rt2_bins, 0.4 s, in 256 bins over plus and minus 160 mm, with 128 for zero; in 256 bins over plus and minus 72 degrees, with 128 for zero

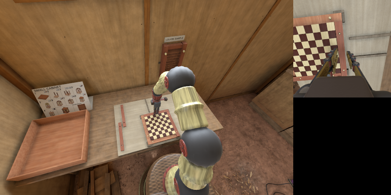R 595 -7 78, 0 0 -100, 100 2 0, 33. Base. Camera 54 177 970, 62 -11 -77, -18 -98 0

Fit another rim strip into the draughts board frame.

0 138 199 130 128 128 84 181 128 128 128
